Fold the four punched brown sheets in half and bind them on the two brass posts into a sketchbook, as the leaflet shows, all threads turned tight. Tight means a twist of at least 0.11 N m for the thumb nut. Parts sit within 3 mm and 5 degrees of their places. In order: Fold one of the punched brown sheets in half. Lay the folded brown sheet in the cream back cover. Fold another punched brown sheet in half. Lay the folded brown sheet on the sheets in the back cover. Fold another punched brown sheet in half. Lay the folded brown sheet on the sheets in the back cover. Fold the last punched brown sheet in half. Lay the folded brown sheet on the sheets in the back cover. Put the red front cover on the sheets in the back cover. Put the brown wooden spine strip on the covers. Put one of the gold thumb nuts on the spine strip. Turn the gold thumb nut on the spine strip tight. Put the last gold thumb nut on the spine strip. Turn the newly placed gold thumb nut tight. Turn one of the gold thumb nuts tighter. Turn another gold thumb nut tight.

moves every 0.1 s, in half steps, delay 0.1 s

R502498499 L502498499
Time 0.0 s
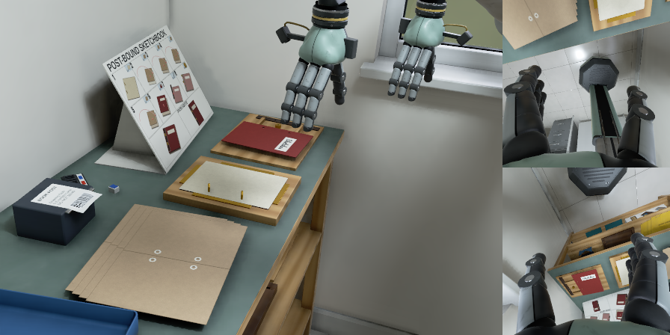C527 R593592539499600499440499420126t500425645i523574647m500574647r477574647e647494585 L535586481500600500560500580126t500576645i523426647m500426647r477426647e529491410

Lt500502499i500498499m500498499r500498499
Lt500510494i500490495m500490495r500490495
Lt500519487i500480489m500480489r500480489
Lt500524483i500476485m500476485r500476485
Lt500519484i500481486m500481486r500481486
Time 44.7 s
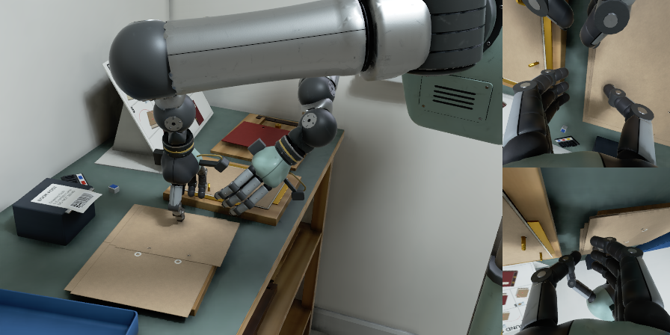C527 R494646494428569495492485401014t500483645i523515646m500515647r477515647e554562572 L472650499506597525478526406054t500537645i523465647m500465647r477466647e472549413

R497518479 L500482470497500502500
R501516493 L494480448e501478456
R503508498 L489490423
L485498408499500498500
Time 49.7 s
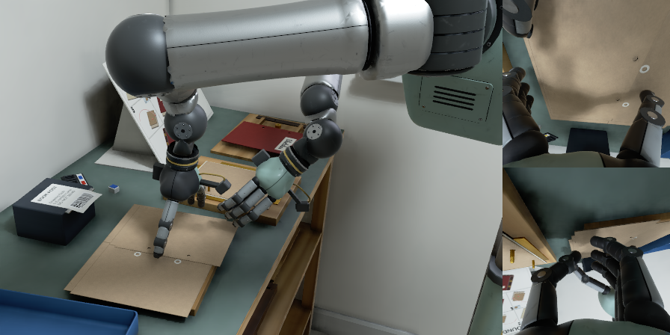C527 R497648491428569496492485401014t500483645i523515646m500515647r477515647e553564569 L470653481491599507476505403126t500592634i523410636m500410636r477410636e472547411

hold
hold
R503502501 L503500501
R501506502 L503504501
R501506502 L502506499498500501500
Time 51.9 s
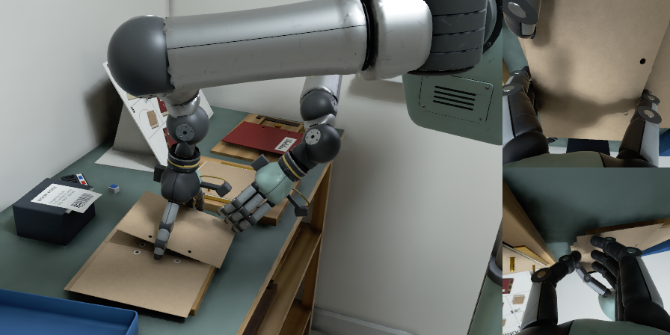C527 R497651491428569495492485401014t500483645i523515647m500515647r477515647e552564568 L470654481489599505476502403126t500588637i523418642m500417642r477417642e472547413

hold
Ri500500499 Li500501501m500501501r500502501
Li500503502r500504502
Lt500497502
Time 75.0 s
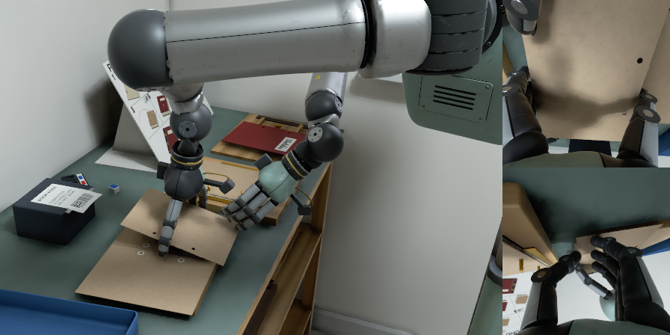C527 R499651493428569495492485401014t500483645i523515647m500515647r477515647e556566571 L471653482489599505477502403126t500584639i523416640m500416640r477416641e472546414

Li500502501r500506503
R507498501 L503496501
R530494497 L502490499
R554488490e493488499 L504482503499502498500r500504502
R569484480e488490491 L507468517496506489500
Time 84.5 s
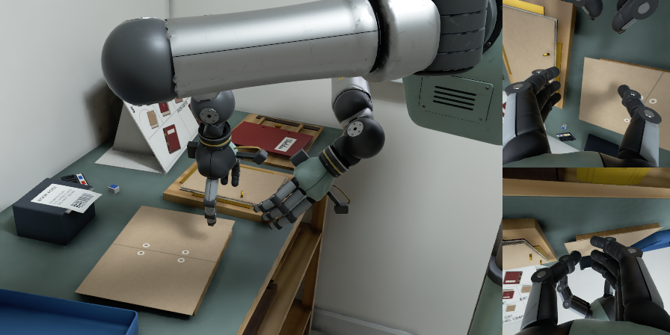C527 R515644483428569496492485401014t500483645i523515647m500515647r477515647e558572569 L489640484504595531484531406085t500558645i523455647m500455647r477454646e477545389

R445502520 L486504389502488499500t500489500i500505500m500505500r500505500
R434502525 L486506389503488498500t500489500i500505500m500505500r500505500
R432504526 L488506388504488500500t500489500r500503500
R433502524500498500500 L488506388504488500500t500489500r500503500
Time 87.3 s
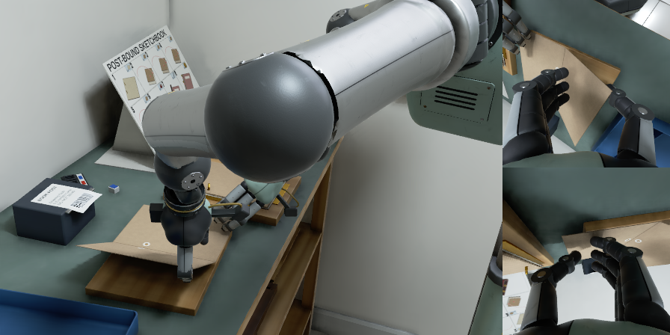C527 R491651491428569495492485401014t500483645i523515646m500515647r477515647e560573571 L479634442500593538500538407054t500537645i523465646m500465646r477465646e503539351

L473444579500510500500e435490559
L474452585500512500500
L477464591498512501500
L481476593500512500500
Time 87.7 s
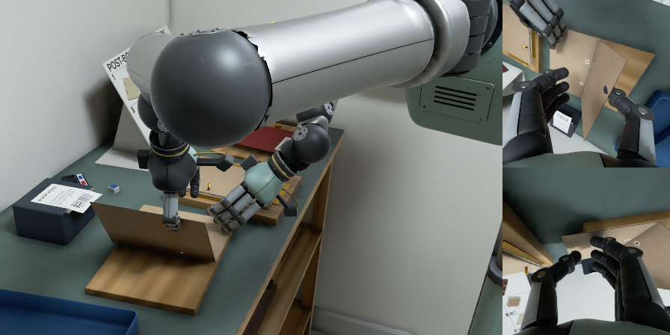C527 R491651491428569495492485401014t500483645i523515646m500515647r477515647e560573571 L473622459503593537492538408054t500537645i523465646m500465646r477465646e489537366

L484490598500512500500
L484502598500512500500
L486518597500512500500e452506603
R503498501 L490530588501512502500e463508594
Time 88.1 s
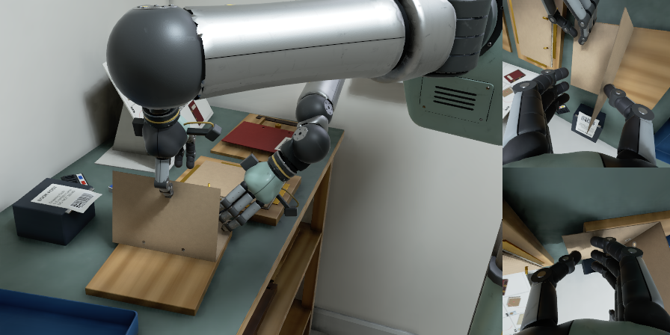C527 R491651491428569495492485401014t500483645i523515646m500515647r477515647e560573571 L468621481507593537483537409054t500537645i523465646m500465646r477465646e477537386

R503488505 L496526559499508503500
R505478513e508490514 L502518529
R510476534 L506514510
R512480555 L507516508498500501500
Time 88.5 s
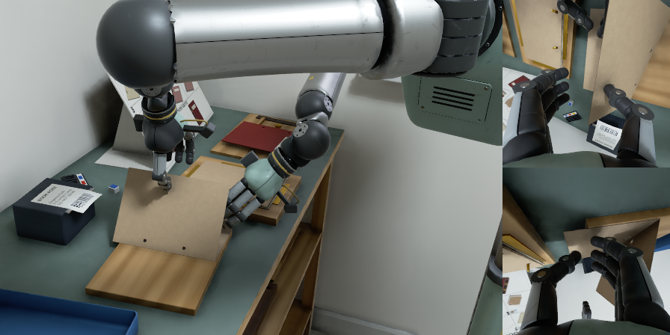C527 R492648493428569495492485401014t500483645i523515647m500515647r477515647e562571574 L467627492509593535479536409054t500537645i523465646m500465646r477465646e474539396

R513482568 L508526518497500502500
R512484567 L509536532495498503500
R510492543 L510546534492500502500
R504496516 L510548531492500502500
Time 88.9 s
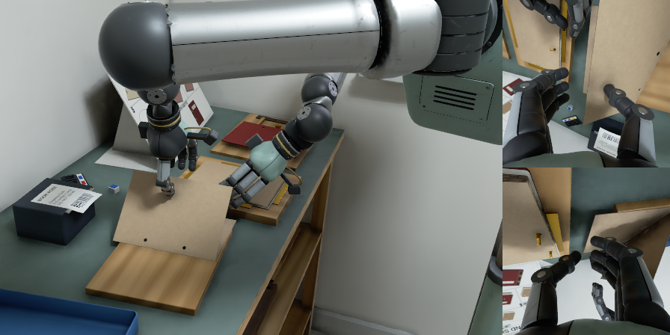C527 R494645507428569496492485401014t500483645i523515647m500515647r477515647e568565584 L469634496508594532479533408054t500537645i523465646m500465646r477465646e473542405

L509548525494500501500
L509548520495500503500
L507550517495500503500
R502498495 L505546513495500503500
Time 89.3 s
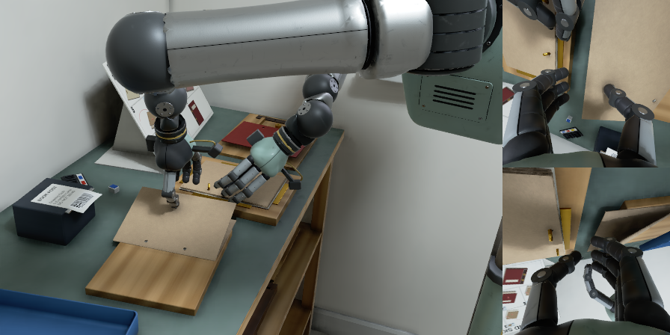C527 R494645507428569495492485401014t500483645i523515647m500515647r477515647e568565584 L470645502507596527478528407054t500537645i523465646m500465646r477465646e472548415

R497500474e481508483 L504528507497500502500
R492504454e471518468
R490506446 L502498499
R492510452 L502496495500500500500
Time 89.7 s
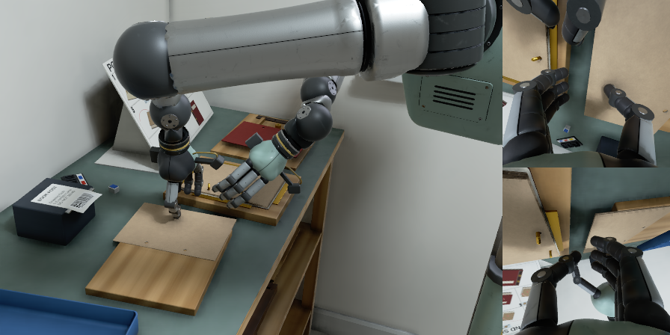C527 R493646501428569495492485401014t500483645i523515647m500515647r477515647e564569578 L470650503506597525478526406054t500537645i523465646m500465646r477465646e473550417

R495516471 L500488479498500501500
R500520488 L498478460496500500500e498480471
R503512496 L491484434e500482452
L487496416e506486428
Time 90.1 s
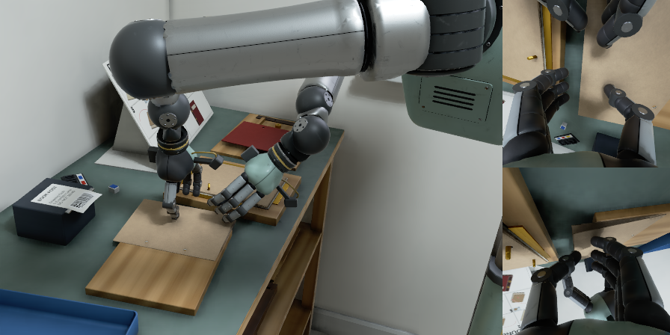C527 R492649495428569496492485401014t500483645i523515647m500515647r477515647e561571574 L469648497506597524478524406054t500537645i523465646m500465646r477465646e472547410

L484502406
L484502410
L490508441
R504500503 L498520471
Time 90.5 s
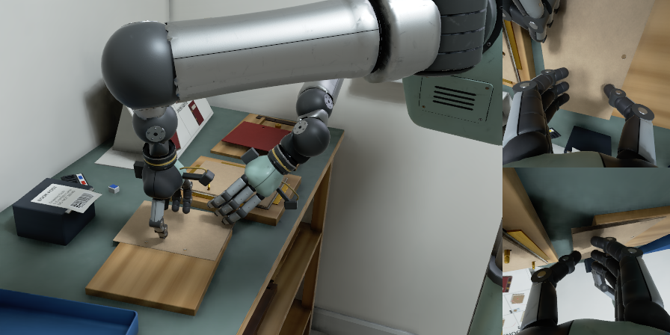C527 R491649495428569496492485401014t500483645i523515647m500515647r477515647e561571574 L465649478506597524478524405054t500537645i523465646m500465646r477465646e475546394

L501526493
L502524499
L503516501
L503516501
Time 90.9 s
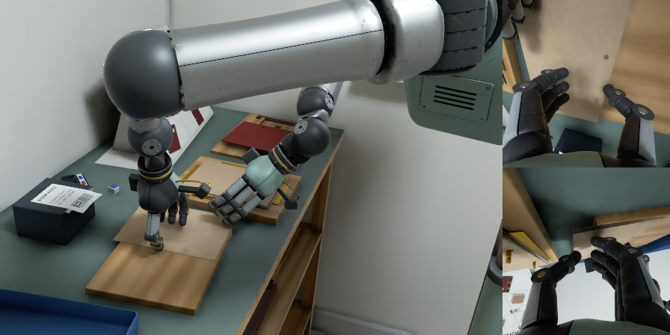C527 R492649495428569495492485401014t500483645i523515647m500515647r477515647e561571574 L465652475505597523478523405052t500535644i523465646m500465646r477465646e475547395

Lt500502501
hold
Lt500504502
hold
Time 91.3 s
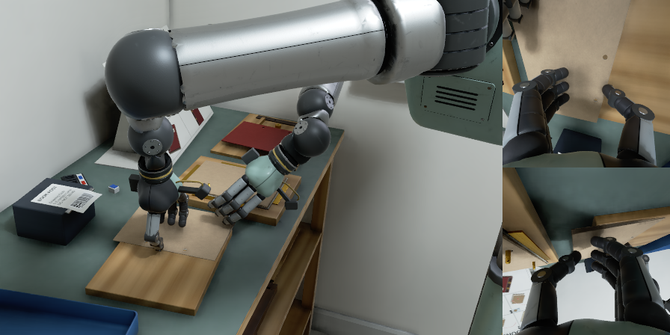C527 R492650495428569495492485401014t500483645i523515647m500515647r477515647e561571574 L465652475505597522478522405051t500534644i523465646m500465646r477465646e475547395

L504508503t500505502
L504500503
L503490501t500505502
L503484501t500504502
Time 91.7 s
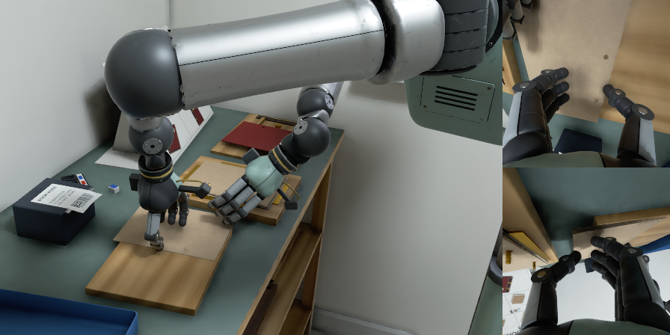C527 R492650495428569495492485401014t500483645i523515647m500515647r477515647e561571574 L465652476505597522478523405053t500536645i523465646m500465646r477465646e475547395

L503486505503502501500t500501500
L501498511503504501500t500498499
R503498501 L500512512500506500500
L501522506
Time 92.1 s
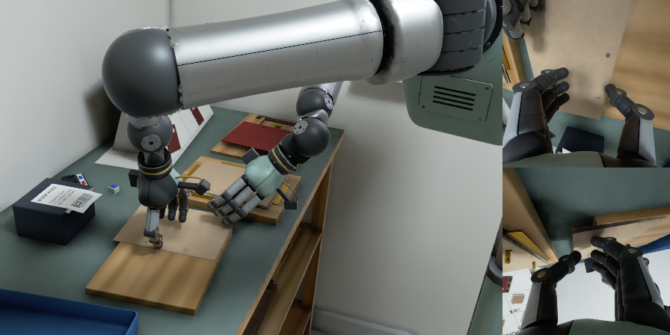C527 R492650495428569495492485401014t500483645i523515647m500515647r477515647e561571574 L465651477506597523476524406055t500538645i523465646m500465646r477465646e475547396

L502518503
L503516501
L503516501t500500501
hold
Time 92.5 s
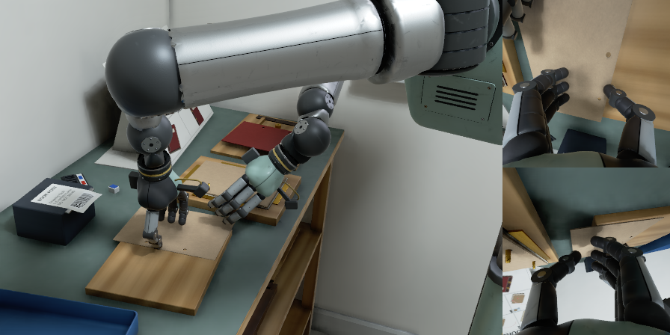C527 R492649495428569495492485401014t500483645i523515647m500515647r477515647e561571574 L464652477506597521475522406053t500536644i523465646m500465646r477465646e475548397

hold
R509498500 L504508503t500502502
R518498499500502500500 L506504503
R522496499 L514504501t500502502
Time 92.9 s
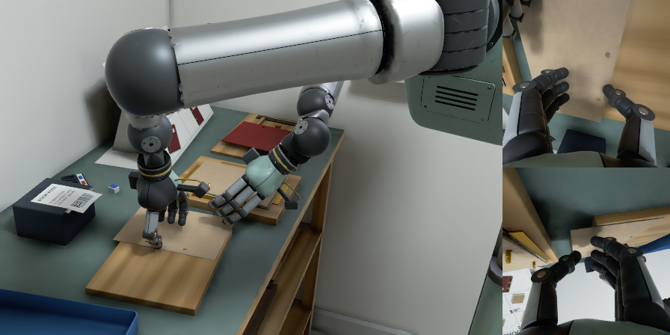C527 R493649495428569496492485401014t500483645i523515647m500515647r477515647e562571574 L464652477506598521475522406053t500536644i523465646m500465646r477465646e475548397

R522496499500502500500 L526506497e504500486
R524496498500502500500 L535506492e504500486
R524498498500504500500 L536506491
R516498500 L535506489
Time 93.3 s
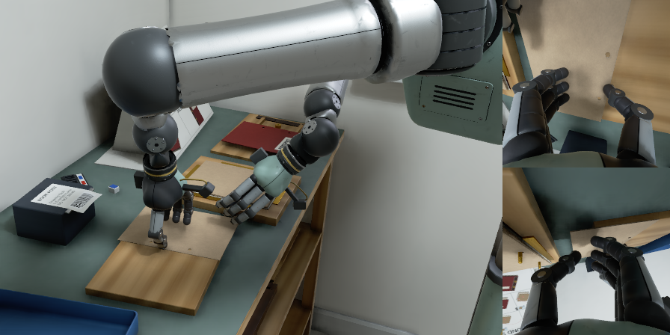C527 R497649495428569497490485402014t500483645i523515647m500515647r477515647e562572575 L468652477506597522475523406052t500535645i523465646m500465646r477465646e475547395

L534506490t500503501
Lt500504501
L511506496
Lt500505500
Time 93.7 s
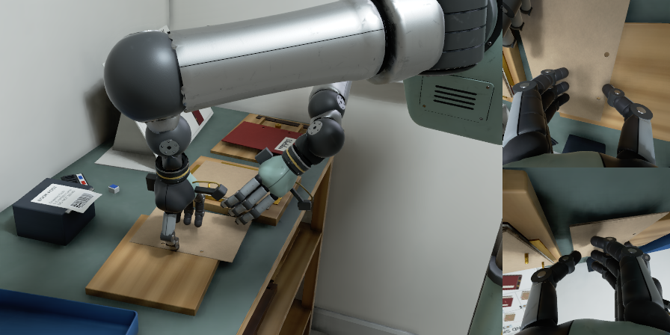C527 R498649495428569497489485402014t500483645i523515647m500515647r477515647e562572575 L473652475506597522475523406052t500535645i523465646m500465646r477465646e476547393

Lt500505500
L508504498t500506500i500499500m500499500r500499500
L508496502t500510500i500496500m500495500r500495500
L507484505502498499500t500515500i500492500m500492500r500492500
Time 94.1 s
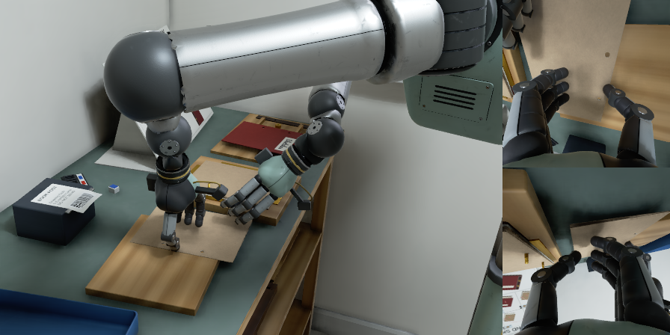C527 R498649495428569497489485402014t500483645i523515647m500515647r477515647e562572575 L473652476506597522475523406056t500538645i523464646m500464646r477464646e476547393

L506478510t500518500i500490500m500490500r500490500
L506478510t500511500i500489500m500489500r500489500
L504486511498500501500t500508500i500488500m500488500r500488500
L503494510496500505500t500507500i500488500m500488500r500488500
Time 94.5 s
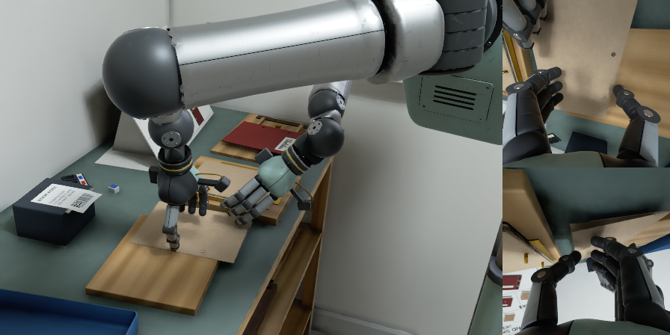C527 R498649494428569497489485402014t500483645i523515647m500515647r477515647e562572575 L474648477506597523476524406082t500553645i523453646m500453646r477453646e476546393

L505500509494500506500t500509500i500488500m500488500r500488500
L505500509494500506500t500510500i500489500m500489500r500489500
L505500509494500506500t500511500i500489500m500489500r500489500
L505500509494500506500t500512500i500489500m500491501r500489500
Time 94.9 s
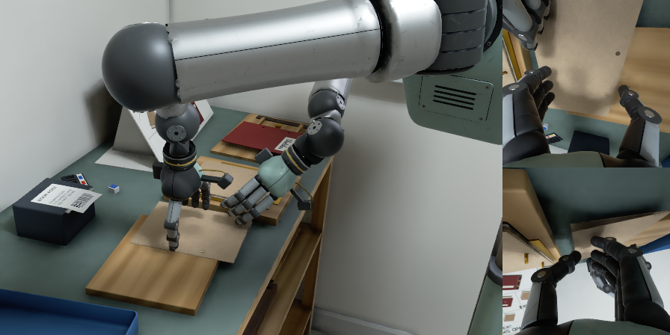C527 R498649495428569498489485402014t500483645i523515647m500515647r477515647e562572575 L474648479502598518475518405109t500564645i523437647m500437647r477437647e474546399

L505500509494500506500t500513499i500489500m500490500r500489500
R504498500 L505500509494500506500t500513498i500489498m500489498r500489498
R522496499 L505502509494500506500t500512496i500490496m500489496r500490496
R536496498 L505502509494500506500t500511494i500490494m500489494r500490494
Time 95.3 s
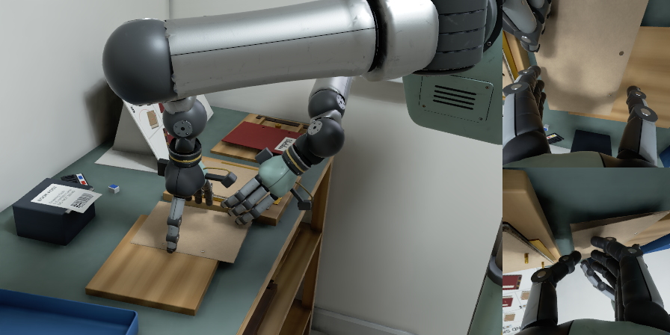C527 R500649494428569497489485402014t500483645i523515647m500515647r477515647e562571575 L475649481498599514474513404126t500579644i523423645m500423645r477423645e473546404

R527496499500502500500 L505504509494500506500t500511493i500489493m500488493r500489493
L504506507496500505500t500511492i500489493m500489493r500490493
R504500500 L505508509496500505500m500493495r500493495
L503510510494500506500i500496497
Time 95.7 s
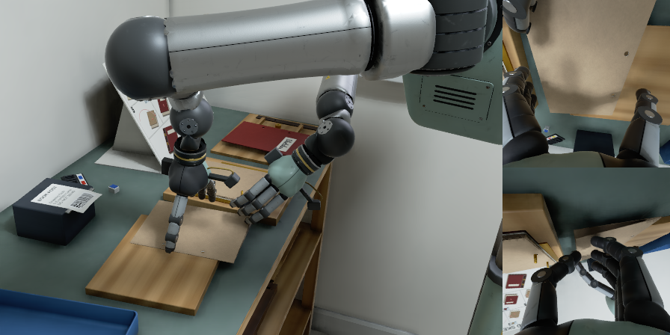C527 R503648494428569498488485402014t500483645i523515647m500515647r477515647e562571575 L475650483495599510474509404126t500590636i523411637m500411638r477411637e473547409

L504514511494500506500e497502540
Re496494500 L505516513494500506500m500499499
L503508510
L504502503
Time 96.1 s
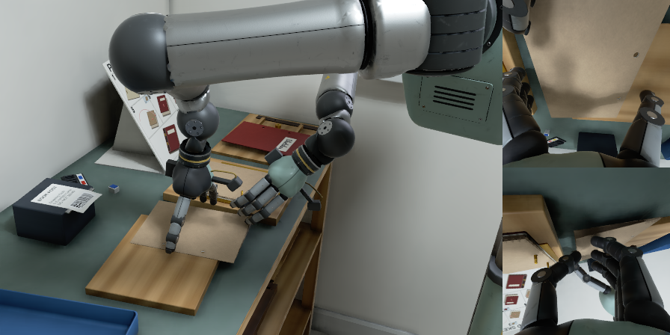C527 R503648494428569498488485402014t500483645i523515647m500515647r477515647e561570575 L475653485491599506473504404126t500592635i523410636m500410636r477410636e472547416

hold
hold
R503502501 L502500499
R503504501501498502500 L502504499
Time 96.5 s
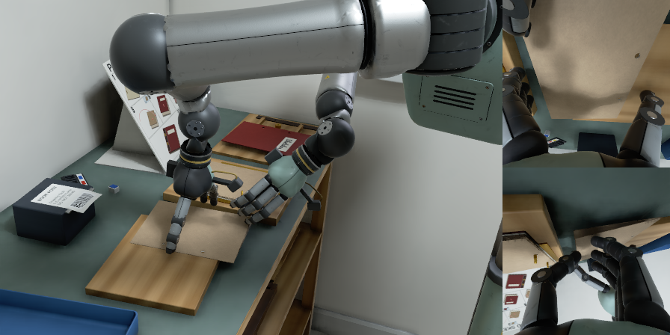C527 R503649494428569498488485402014t500483645i523515647m500515647r477515647e561570575 L476654485491599507473504404126t500592634i523410636m500409636r477410636e472548416

R503504501 L503506498
R504504500500498500500 L503506498501498502500
R504506500 L503504498
R504506500500498500500 L505504497
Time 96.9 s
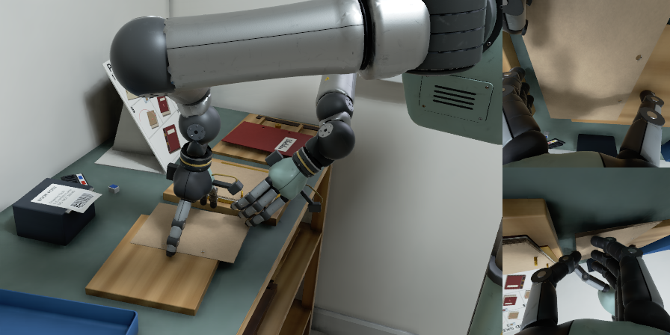C527 R504650494428569497489485402014t500483645i523515647m500515647r477515647e560569574 L476655485490599507474504403126t500592634i523410636m500409636r477410636e472549415

R503504501 L503504498
R503504501 L503506498
R503504501
R503504501
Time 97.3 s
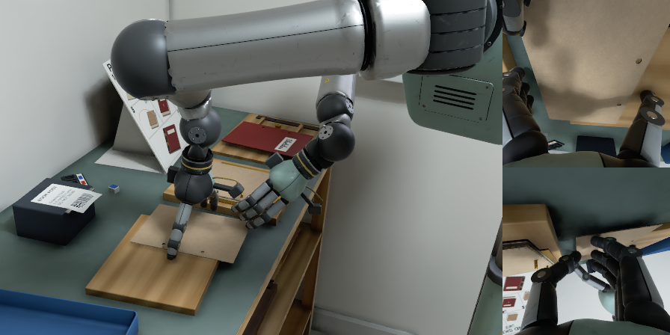C527 R504651494428569497490485402014t500483645i523515647m500515647r477515647e559568574 L476656484490599507474504403126t500592634i523410636m500409636r477410636e472549415

R503504501 L503498501500498500500
R502506499
R502506499
hold
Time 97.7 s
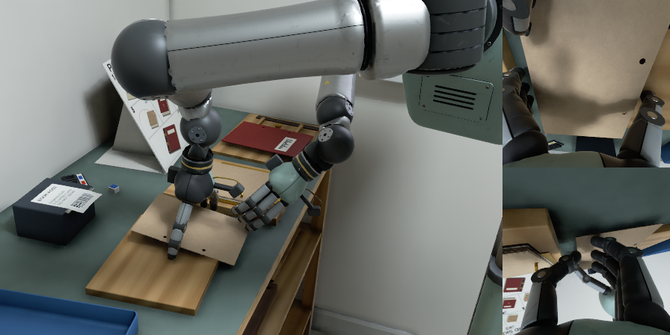C527 R504653494428569497490485402014t500483645i523515647m500515647r477515647e559568573 L476656484490599506475504403126t500592634i523410636m500409636r477410636e472549416

R502500499
hold
Lt500499500
hold
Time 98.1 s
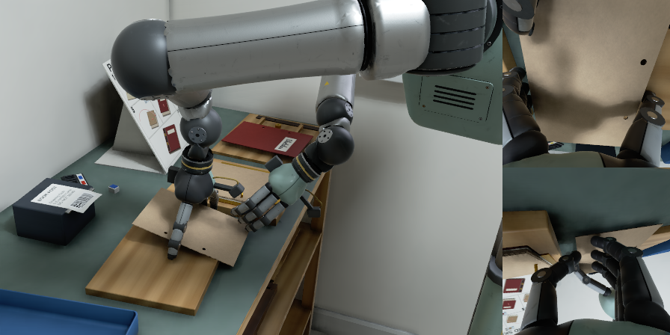C527 R504653494428569497490485402014t500483645i523515647m500515647r477515647e558568573 L476656484490599506475504403126t500592634i523410636m500409636r477410636e472549416

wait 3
R503500501
hold
hold
L503494501498500501500i500503502m500502502r500502502
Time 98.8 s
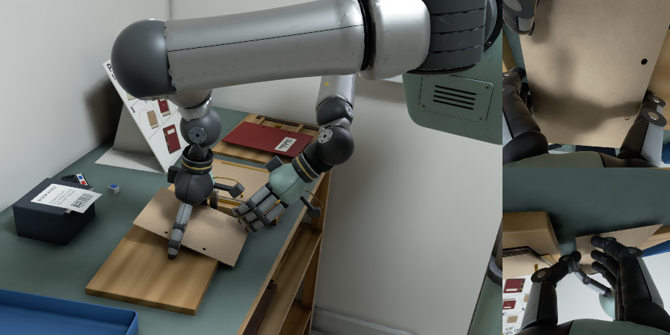C527 R504653494428569497490485402014t500483645i523515647m500515647r477515647e558568573 L476656484490599506475504403126t500592634i523410636m500409636r477410636e472549416

L503490501t500497503i500506504m500506504r500506504
L502488503498500501500t500493505i500509506m500509506r500509506
L503490501t500490507i500511507m500511507r500511507
L503492501498500501500t500489507i500504503m500505503r500505503
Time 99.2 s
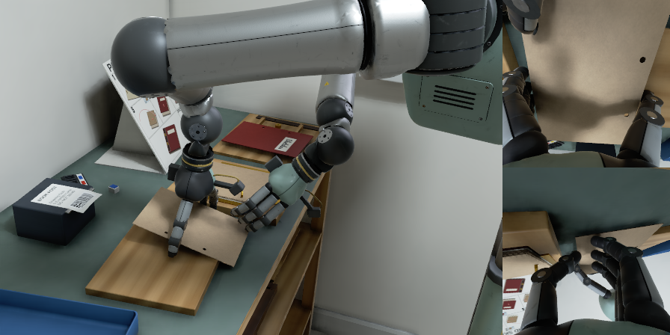C527 R504653494428569497490485402014t500483645i523515647m500515647r477515647e558568573 L476655485490599505475503403126t500588637i523416641m500416641r477416641e472548417

L502494499t500502499r500499500
Lt500499500r500501500
Lt500496502i500503501m500503502r500504502
Li500502501m500502501
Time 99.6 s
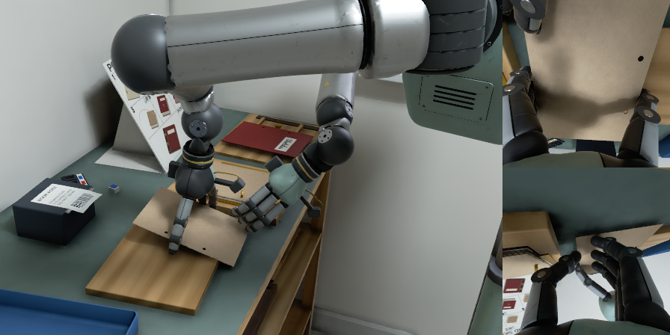C527 R504653494428569497490485402014t500483645i523515647m500515647r477515647e558568573 L476654485490599505475502403126t500587638i523418642m500418642r477417642e472548417

Lt500495503i500503501m500503501
R506496499 L503496501
R529488495 L503490501
R556480489 L504482503499502498500
